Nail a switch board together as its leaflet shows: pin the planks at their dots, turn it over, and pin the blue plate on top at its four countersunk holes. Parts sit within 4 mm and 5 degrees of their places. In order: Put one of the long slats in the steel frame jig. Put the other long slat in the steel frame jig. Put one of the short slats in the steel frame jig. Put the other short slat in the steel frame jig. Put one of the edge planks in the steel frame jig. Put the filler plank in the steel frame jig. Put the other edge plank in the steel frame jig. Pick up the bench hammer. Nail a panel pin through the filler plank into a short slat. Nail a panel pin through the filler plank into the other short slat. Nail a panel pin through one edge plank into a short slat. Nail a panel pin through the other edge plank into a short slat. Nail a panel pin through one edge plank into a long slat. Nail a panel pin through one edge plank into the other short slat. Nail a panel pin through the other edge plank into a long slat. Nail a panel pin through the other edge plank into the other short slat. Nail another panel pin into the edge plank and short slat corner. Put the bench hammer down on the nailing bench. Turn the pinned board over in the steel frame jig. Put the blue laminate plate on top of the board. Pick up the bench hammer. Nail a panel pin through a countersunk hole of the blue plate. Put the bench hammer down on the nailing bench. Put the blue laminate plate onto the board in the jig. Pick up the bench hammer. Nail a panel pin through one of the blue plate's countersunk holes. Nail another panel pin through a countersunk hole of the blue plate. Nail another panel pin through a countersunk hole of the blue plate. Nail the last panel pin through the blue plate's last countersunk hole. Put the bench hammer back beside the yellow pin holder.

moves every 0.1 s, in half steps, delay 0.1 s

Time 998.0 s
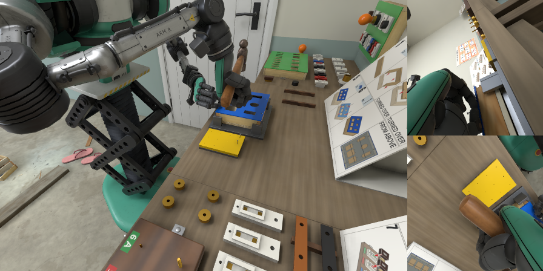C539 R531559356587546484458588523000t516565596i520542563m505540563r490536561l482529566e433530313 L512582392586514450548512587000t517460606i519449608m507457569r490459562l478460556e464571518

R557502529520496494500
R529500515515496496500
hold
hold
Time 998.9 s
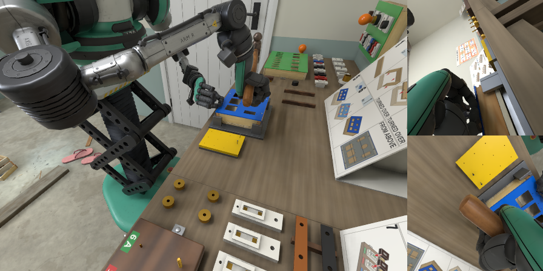C539 R540560361589544490461587529000t516565596i520542563m505540563r490536561l482529566e441532318 L512582392586514450548512587000t517460606i519449608m507457569r490459562l478460556e464571518

R396476453481506509500
R398476453481506509500
R413480460483506508500
R440484472490506507500
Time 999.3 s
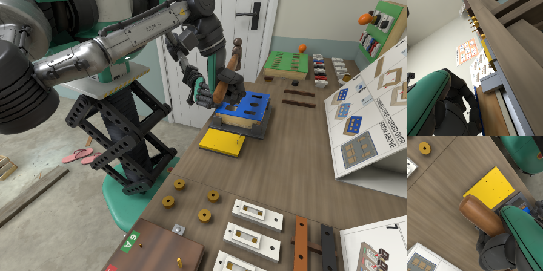C539 R521556352587545480458589517000t516565596i520542563m505540563r490536561l482529566e429528310 L512582392586514450548512587000t517460606i519449608m507457569r490459562l478460556e464571518

R471492485
R490564487
R492688474 L500506500500500500500
R487656479i501500500m501500501r500502498e461542500
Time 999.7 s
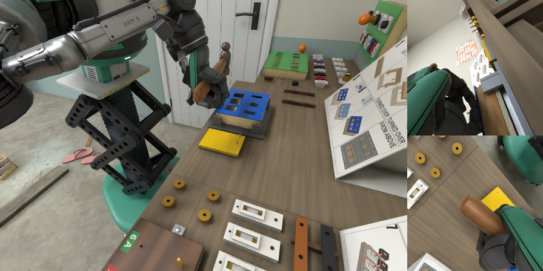C539 R514557348586545475456589512000t516565596i520542563m505540563r490536561l482529566e423528308 L512582392586514450548512587000t517460606i519449608m507457569r490459562l478460556e464571518

R498448505r500503497e511480500
R508324526m502500501r500503497e543442501
R508378521m503499501r500502496l501499497e531460503
R523484517511498500500m503498501r499502495
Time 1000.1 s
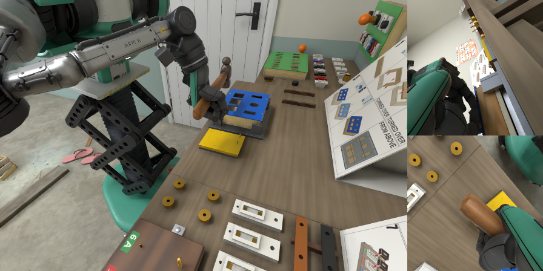C539 R514559347586545475457589512000t516565596i521542563m504540563r491536561l482529566e423528308 L512582392586514450548512587000t517461606i519449608m507457569r490459562l478460556e464571518

R567518527521496496500i501499501m504498502r499502494
R602514547530494491500
R609510554532494492500
R592506549527494492500
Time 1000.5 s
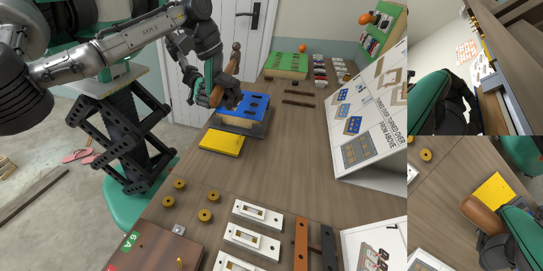C539 R525558353587546481458589519000t516565596i521542563m505540563r490536561l482529565e431529312 L512582392586514450548512587000t517460606i519449608m507457569r490459562l478460556e464571518

R569504537523496493500
R542502523518496495500
hold
R504496502
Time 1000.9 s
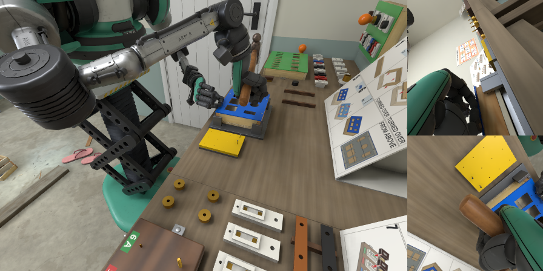C539 R540560361589544489461587529000t516565596i521542563m505540563r490536561l482529565e441532318 L512582392586514450548512587000t517460606i519449608m507457569r490459562l478460556e464571518

hold
R500496500506500501500
R495496498
R467492486498502504500
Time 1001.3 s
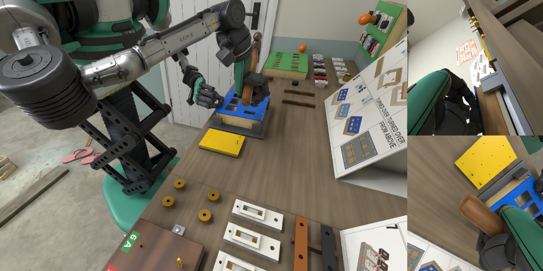C539 R541560361590543490461587530000t516565596i521542563m505540563r490536561l482529565e441532318 L512582392586514450548512587000t517460606i519449608m507457569r490459562l478460556e464571518

R433486469489504506500
R406480455482504507500
R395478450481504509500
R404480454483506508500
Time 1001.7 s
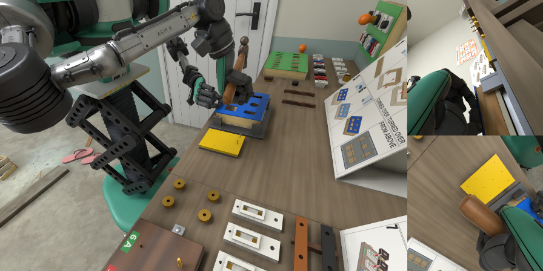C539 R527557355588545483459589520000t516565596i521542563m505540563r490536561l482529565e434530313 L512582392586514450548512587000t517460606i519449608m507457569r490459562l478460556e464571518

R426484464488506508500
R459490480493504506500
R483516488
R491626481
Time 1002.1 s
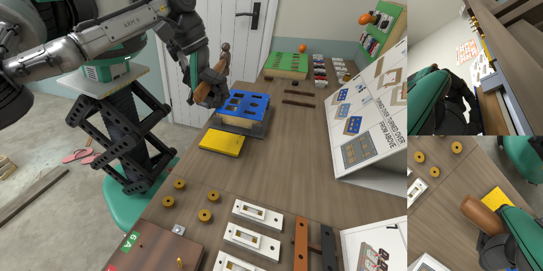C539 R514555348586545475456589511000t516565596i521542563m505540563r490536561l482529565e424527308 L512582392586514450548512587000t517460606i519449608m507457569r490459562l478460556e464571518

R486704472e449560502
R491564492i499500500m500500501r500502498e481514498
R507356518r500503497e533450499
R511332525i498500500m501500501 Lt501498499
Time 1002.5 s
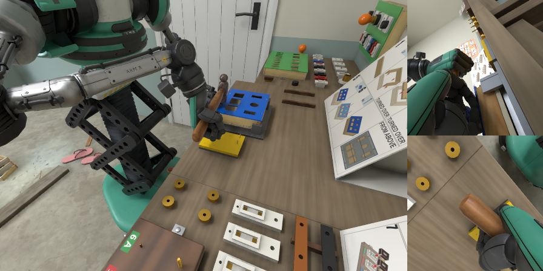C539 R513572345585546475456589512000t516565596i521542563m504540563r490536562l482529565e418534308 L512582391586514451548511587000t517461606i519449608m507457569r490459562l478460556e464571518

R510434517506498501500m503499501r499502495
R543508521516498498500r499502494
R586512538527496492500m503498502r499501493
R608506552532494492500
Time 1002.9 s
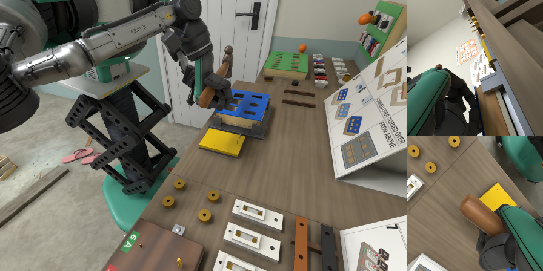C539 R519558350586546478457589515000t516565596i520542563m505540563r490536561l482529565e425528309 L512582392586514450548512587000t516460606i519449608m507457569r490459562l478460556e464571518

R603504554532494492500
R583502545527496492500
R559500530520496494500
R530498515
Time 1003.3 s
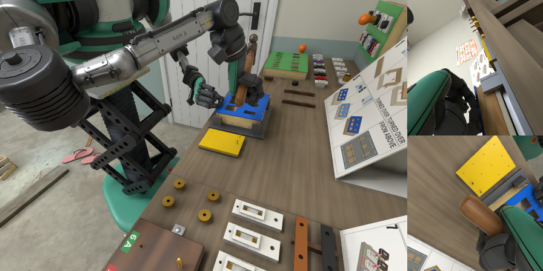C539 R538560360589544488460587529000t516565596i520542563m505540563r490536561l481529565e439532316 L512582392586514450548512587000t516460606i519449608m507457569r490459562l478460556e464571518

R510496507510498498500
hold
hold
hold
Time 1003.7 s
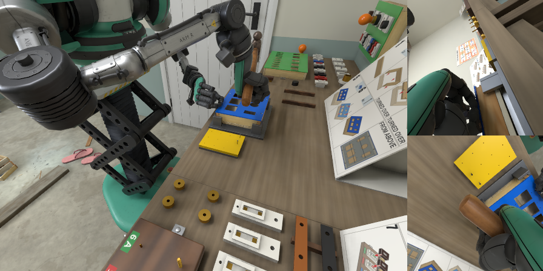C539 R541560361590543490461587530000t516565596i520542563m505540563r490536561l481529565e441532318 L512582392586514450548512587000t516460606i519449608m507457569r490459562l478460556e464571518

L500502500
L500498500
hold
hold
hold
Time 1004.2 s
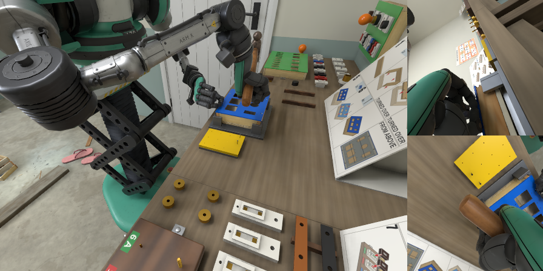C539 R541560361590543490462587530000t516565596i520542563m505540563r490536561l481529565e441533318 L512582392586514450548512587000t517460606i519449608m507457569r490459562l478460556e465571519

Lt501499499i500502499
Lt500499500i500501500
Lt500501500i500499500
Li500498500
Lt500503500i500497500
Lt500503500i499497500
Lt501507501i499492500m500500501r500500501l500500501
Lt501509501i498490500m500500502r500500502l500500502
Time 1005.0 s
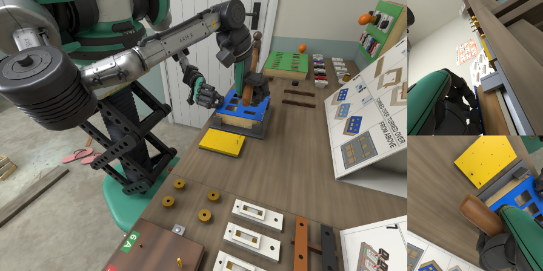C539 R541560361590543490462587530000t516565596i520542563m505540563r490536561l481529565e441532318 L512582392586514450548512587000t516462606i519446608m507457569r490459562l478460556e464571519

Lt502510501i499493500
Lt502508501i500498500m499500502r500500502l500500502
Lm499500503r500500502
L499500502t502503500r500500502
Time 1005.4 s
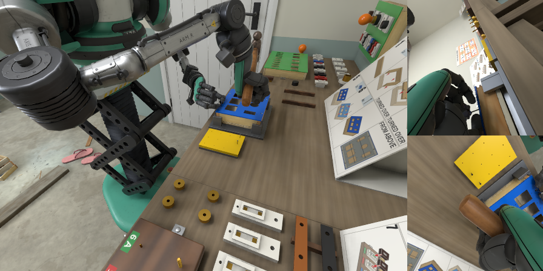C539 R541560361590543490462587530000t516565596i520542563m505540563r490536561l481529565e441532318 L512582391586514450548512587009t516471606i518437608m507457571r490460564l478460558e465571518

L499498502t503502500
L500494500t503501500m500499501l501501501
L502486501
L508474506502500501500t502500500
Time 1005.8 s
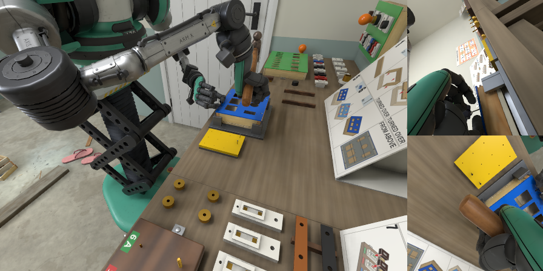C539 R541560361590543490462587530000t516565596i520542563m505540563r490536561l481529565e441533318 L512581392586514450548511587010t517473606i518438608m506457573r490460566l478460559e465571519

L519464512504500502500t501498500
L544472528510498507500t499496500
L569488543515498511500t498496500
L582498551519496512500
